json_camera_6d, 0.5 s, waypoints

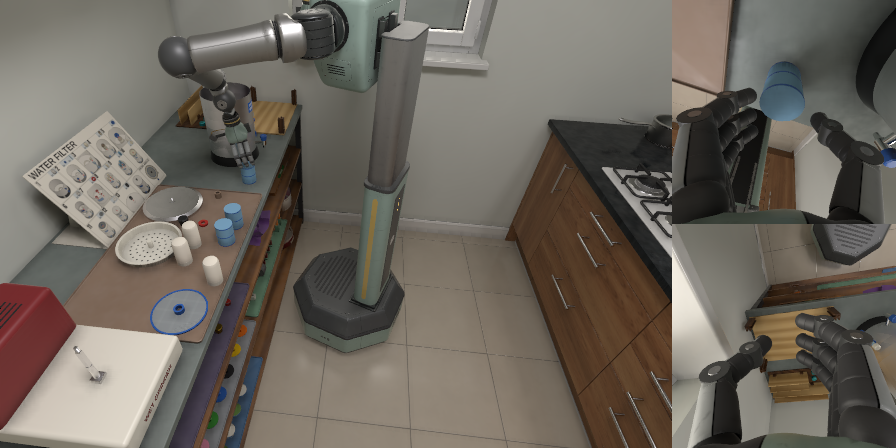R -117 -816 1690, -3 75 66, -17 65 -74, 25, tips 0 -23 145, 23 21 147, 0 21 146, -23 20 146. L -346 -254 1459, 16 73 66, -22 -63 74, 59, tips 0 39 145, 23 -37 147, 0 -38 146, -23 -37 147. Base. Camera 1723, 3 -75 -66
{"right": {"position": [-0.117, -0.816, 1.690], "rotation": [0.985, 0.137, -0.104, -0.169, 0.651, -0.740], "gripper": 0.025, "thumb": [0.000, -0.023, 0.145], "index": [0.023, 0.021, 0.147], "middle": [0.000, 0.021, 0.146], "ring": [-0.023, 0.020, 0.146]}, "left": {"position": [-0.346, -0.254, 1.459], "rotation": [-0.962, 0.265, -0.062, -0.221, -0.630, 0.745], "gripper": 0.059, "thumb": [0.000, 0.039, 0.145], "index": [0.023, -0.037, 0.147], "middle": [0.000, -0.038, 0.146], "ring": [-0.023, -0.037, 0.147]}, "base": [0.000, 0.000, 0.000]}

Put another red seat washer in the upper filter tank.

{"right": {"position": [-0.117, -0.816, 1.691], "rotation": [0.985, 0.137, -0.104, -0.169, 0.652, -0.739], "gripper": 0.025, "thumb": [0.000, -0.022, 0.145], "index": [0.023, 0.021, 0.147], "middle": [0.000, 0.021, 0.146], "ring": [-0.023, 0.021, 0.146]}, "left": {"position": [-0.346, -0.257, 1.456], "rotation": [-0.962, 0.267, -0.060, -0.220, -0.628, 0.747], "gripper": 0.060, "thumb": [0.000, 0.041, 0.146], "index": [0.023, -0.041, 0.147], "middle": [0.000, -0.039, 0.147], "ring": [-0.023, -0.041, 0.147]}, "base": [0.000, 0.000, 0.000]}
